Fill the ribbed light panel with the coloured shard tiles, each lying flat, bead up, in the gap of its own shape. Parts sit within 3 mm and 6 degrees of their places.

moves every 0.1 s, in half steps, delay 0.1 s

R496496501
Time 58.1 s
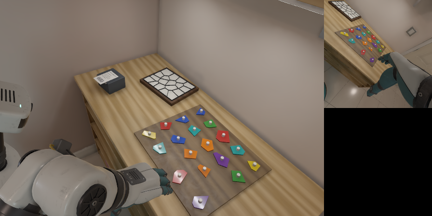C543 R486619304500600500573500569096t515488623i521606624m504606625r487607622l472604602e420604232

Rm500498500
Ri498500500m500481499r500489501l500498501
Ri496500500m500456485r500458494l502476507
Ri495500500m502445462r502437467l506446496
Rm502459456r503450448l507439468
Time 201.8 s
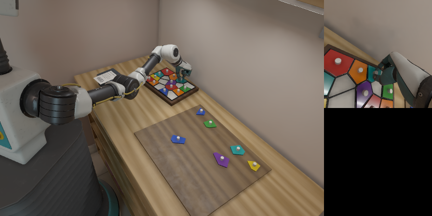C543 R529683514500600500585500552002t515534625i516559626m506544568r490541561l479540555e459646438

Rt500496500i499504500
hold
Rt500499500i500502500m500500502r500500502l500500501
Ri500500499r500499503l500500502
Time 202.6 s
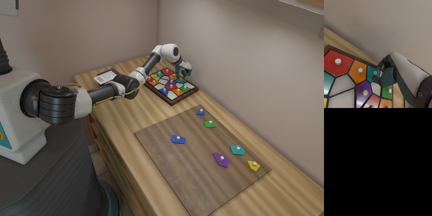C543 R529681513500600500585500552011t515529624i516565625m506544571r490541564l479540558e459646438

R522472427500528500500i499500500m500500502l500499501
R531484404500538500500r500500501
R539490391500544500500
R539496385498548501500m500500501l500500501
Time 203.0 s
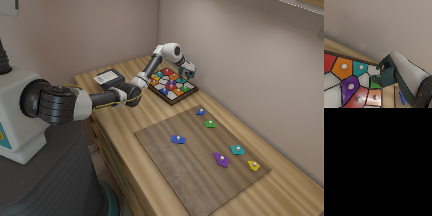C543 R535677496500600501595499530012t515528625i515566626m506544573r490540566l478539559e463655430

R539494385498548501500
R538496383498548501500
R538496383499546498500
R539496385499546498500
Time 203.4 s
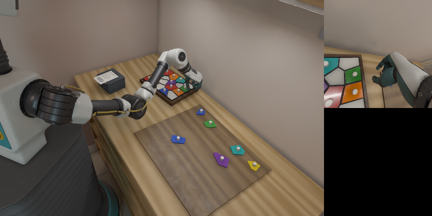C543 R542676477500600501600500503012t515528625i515566626m506544574r490540566l478539560e467660422

R537500389500546500500
R535510396498542501500
R527522418498532501500
R517528444498522501500
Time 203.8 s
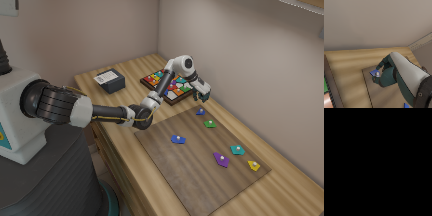C543 R549678456500600500597500474012t515528625i515566626m506544574r490540566l478539560e474664410

R506526469500512500500
R501516489
R499506496
hold
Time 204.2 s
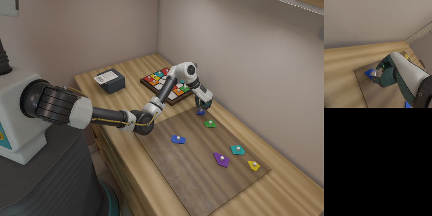C543 R551683451500600501594500467012t515528625i515566626m506544574r490540566l478539560e476666405

hold
hold
R497508500
R497520500t500506500i501494500
R497524500
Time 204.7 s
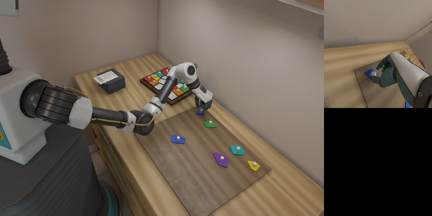C543 R551685451500600500594500467011t515528625i515566626m506544574r490540566l478539560e476667404

R497514500t500506500i501493500
R497504500t500505500i500494500
Rt500502499i500498499
R497498500t501505498i501495498m500500499r500500499l501500499
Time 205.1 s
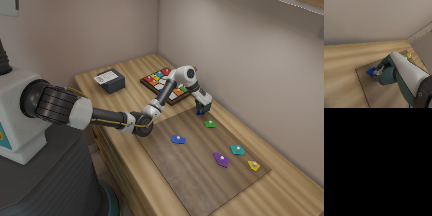C543 R551688451500600500594500467003t515534625i515560626m506544574r490540566l478539560e475667404

Ri501495498m500500497r500500497l501500498
Ri501494499l501500497
Rt500505499m500500497r500500497
Rm500500497l500500498
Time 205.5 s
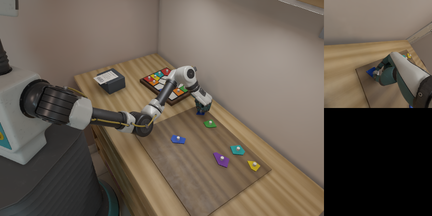C543 R551688451500600500594500467002t515535624i516559626m506544572r490540564l479539558e475667404

hold
R497494500m500500498r499501498l500501499
R497486500
R496470501
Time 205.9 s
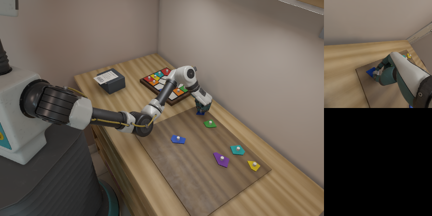C543 R551688451500600500594500467002t515534625i516559626m506544569r490541561l479540556e475667404

R489446511500490500500
R478428527500478500500
R461436554500458500500
R445454576500442500500
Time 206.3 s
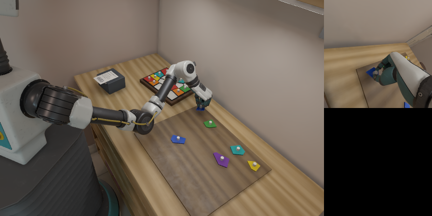C543 R550680454500600500596500473002t515534625i516559626m506544568r490541561l479540555e476665406

R438478589500432500500
R438488592500430500500
R438494592500428500500
R436496591500428500500
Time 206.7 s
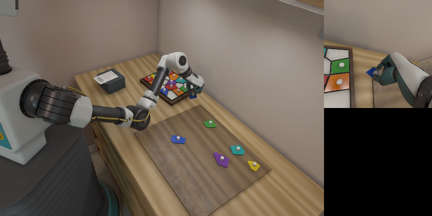C543 R539674470500600500599500515002t515534625i516559626m506544568r490541561l479540555e471666412

R435496592502428499500
R436496591503430500500
R436496591501430502500
R438496589500430500500
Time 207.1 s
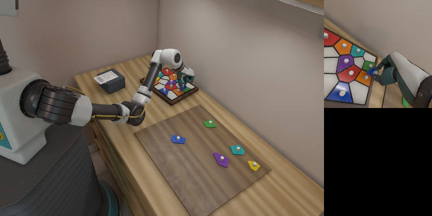C543 R527674488500600500581500559002t515534625i516559626m506544568r490541561l479540555e465666419

R436496591502428499500
R437498588503430500500
R440500583501434502500
R447502578500440500500
